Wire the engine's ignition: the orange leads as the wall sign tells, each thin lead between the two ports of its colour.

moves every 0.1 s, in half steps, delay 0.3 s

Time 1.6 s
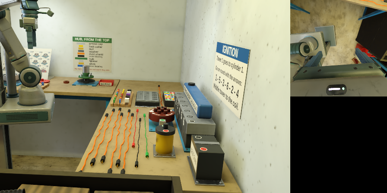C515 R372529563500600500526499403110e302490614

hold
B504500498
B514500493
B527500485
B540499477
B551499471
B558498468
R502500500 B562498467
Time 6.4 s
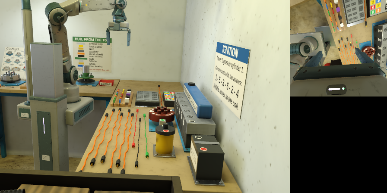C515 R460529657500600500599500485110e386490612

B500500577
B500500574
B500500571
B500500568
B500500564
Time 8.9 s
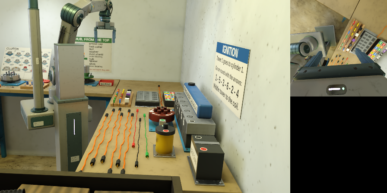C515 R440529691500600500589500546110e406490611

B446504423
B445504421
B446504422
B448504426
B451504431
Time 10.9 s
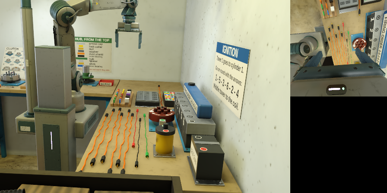C515 R479529623501600500600500491110e407490575

B521500498
hold
hold
hold
hold
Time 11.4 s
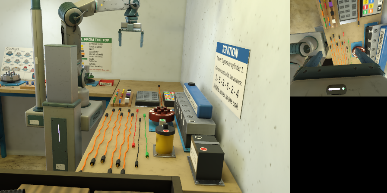C515 R480529639500600500600500490110e408490591

hold
hold
hold
hold
hold
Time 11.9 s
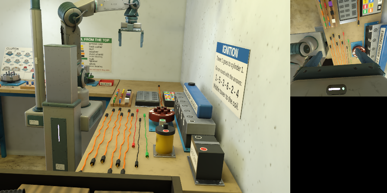C515 R480529639501600500600500490110e408490591

hold
Re493496507
Re480488525
Re470482543
Re469480547
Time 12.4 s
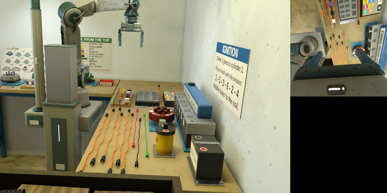C515 R480529639501600500600500491110e408489591

R500498500e471482547
Re475486546
Re476488544
R498500500e480490541
Re483492537
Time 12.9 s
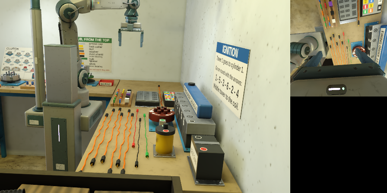C515 R480529639500600500600500491110e402485601

Re485494535
Re487494534
Re489494532
Re490496530
R500498500e492496529
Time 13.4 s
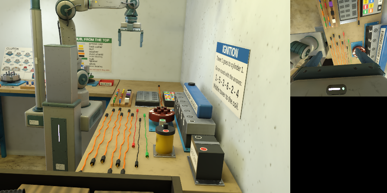C515 R480529639500600500600500491110e396483613

Re492498527
Re494498525
Re494498525
Re493498523
Re493498523
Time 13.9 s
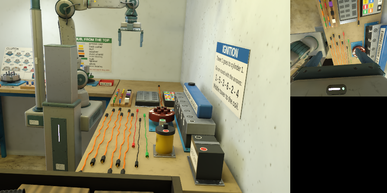C515 R480529639500600500600500491110e394482621

R498500502e495500523
Re495500521
Re495500521
Re497500523
Re497500523
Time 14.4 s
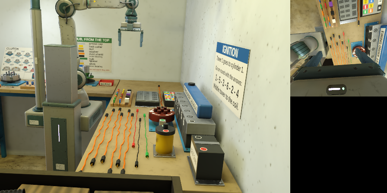C515 R480529639500600500600500491110e393481626

Re497500523
Re497500523
Re497500523
Re497502523
Re499502522
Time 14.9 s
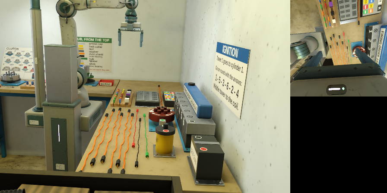C515 R480529639500600500600500491110e392481633

Re500502524
Re500502526
Re500502526
R501506492498498500460
R502514473498496500460
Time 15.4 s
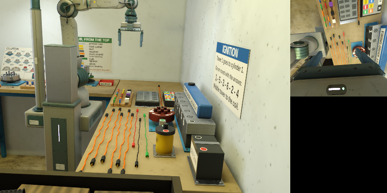C515 R480529639500600500600500491110e392482640

R502526449498490500460e504500501
R505536424496484501460e508500499
R504542408494482501463e513498492
R505544400494478501500e516496487
R505544398494476499500
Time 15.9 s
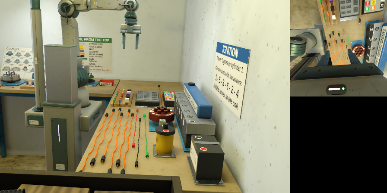C515 R481534629500600498600500498030e393482641

R507544396492476499500
R506542394490476498500
R506540394488476498500
R504538394487476496500
R506538394487476496500
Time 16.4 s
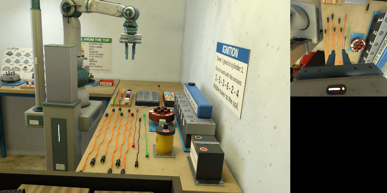C515 R482546601501600492598500519021e399481637

R506538394485476496500
R508538394485478494500
R506538394485482492500
R506540392485486492500
R506540392483488492500
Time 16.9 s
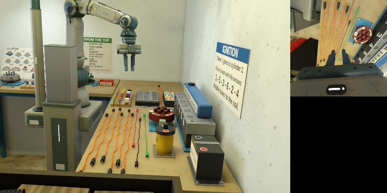C515 R484556573508598481592500540021e406481630

R508540394482492491500
R507542396482498491500
R507544396482502489500e533512451
R507548396482506489500
R505550396482512491500
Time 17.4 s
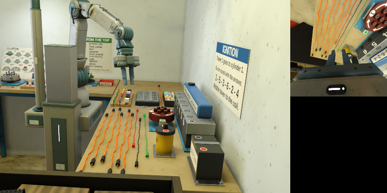C515 R485568544516593468588501548021e416482620

R507552400482516491500
R507554400482520491500
R505554400480522491500
R506558402481524493500
R508560404481528493500
